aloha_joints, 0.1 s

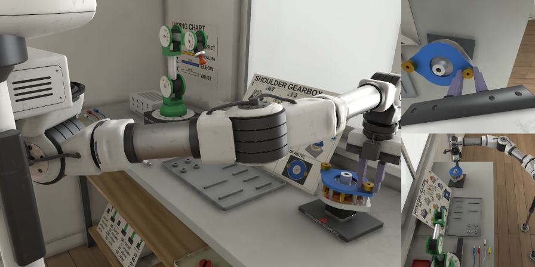R joints 62 99 -93 56 -80 92 -9, 790 -370 132, 0 0 -100, 5 -100 0, 24. Torso joints 581. Base. Camera -10 -605 538, 67 65 -36, 69 -72 0
[1.087, 1.726, -1.628, 0.984, -1.405, 1.610, -0.158, 0.22, 0.581, 0.000, 0.000, 0.000]

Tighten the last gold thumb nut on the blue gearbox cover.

[1.083, 1.737, -1.649, 0.979, -1.385, 1.597, 0.388, 0.10, 0.581, 0.000, 0.000, 0.000]
